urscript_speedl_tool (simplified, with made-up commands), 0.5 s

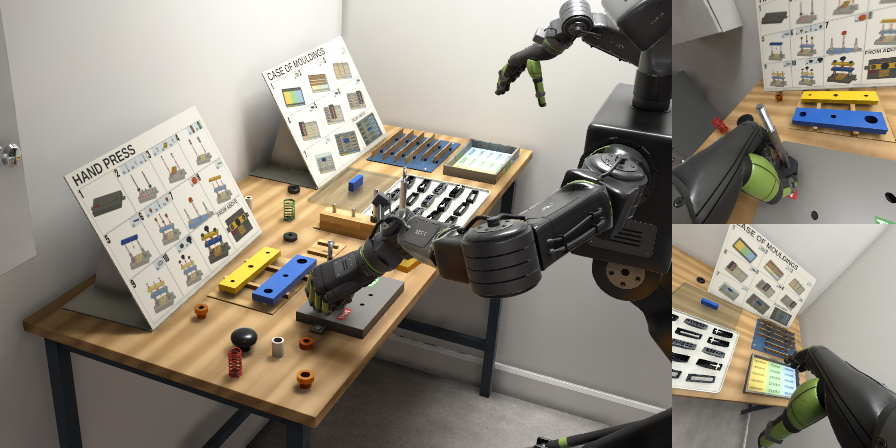R 439 596 1943, -1 100 0, -69 0 73, 96, tips 15 -12 123, 21 106 124, 4 106 125, -13 107 122, -28 104 102. L 6 792 1325, -8 92 38, 98 1 18, 15, tips 15 -26 124, 16 -69 125, 6 -43 74, -10 -40 66, -21 -39 60. Base. Camera 828, 1 43 90, 100 -2 0

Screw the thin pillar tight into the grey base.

right: speedl(in_tool([0.000, 0.000, 0.000, 0.00, 0.00, 0.00]), a=5)
right: rq_move(0)
right: set_thumb([0.000, 0.000, 0.000])
right: set_index([0.000, 0.000, 0.000])
right: set_middle([0.000, 0.000, 0.000])
right: set_ring([0.000, 0.000, 0.000])
right: set_little([0.000, 0.000, 0.000])
left: speedl(in_tool([0.000, -0.003, 0.000, -0.38, 0.00, 0.90]), a=5)
left: rq_move(255)
left: set_thumb([0.000, -0.022, -0.006])
left: set_index([0.002, 0.021, -0.005])
left: set_middle([0.000, 0.000, -0.005])
left: set_ring([-0.001, 0.000, -0.005])
left: set_little([0.001, 0.001, -0.004])
set_base([0.000, 0.000, 0.000])
